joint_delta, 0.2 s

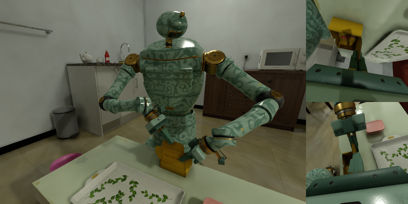R joints 67 23 -71 114 -154 66 -19, 502 80 168, 15 70 -70, 98 -21 0, 0. L joints 69 51 -72 100 117 -61 -59, 506 137 95, -14 -69 -71, 98 -21 0, 1. Torso joints 20. Base. Camera 1045 196 495, -91 -33 -26, -34 94 -1

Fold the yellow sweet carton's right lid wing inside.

R477497487512464499517500 L500500500499501500500499 B500500500
